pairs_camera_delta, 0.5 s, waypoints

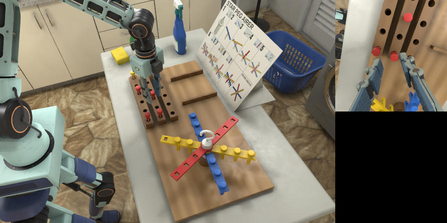R -53 -63 948, 7 65 76, 64 -61 46, 36. Base. Camera 843, -8 -65 -76

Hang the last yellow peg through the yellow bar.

position x=-83 y=-115 z=+131 rotation rx=+1.9 ry=+15.9 rz=+19.1 | base forward=+0 left=+0 turn_left=+0.0
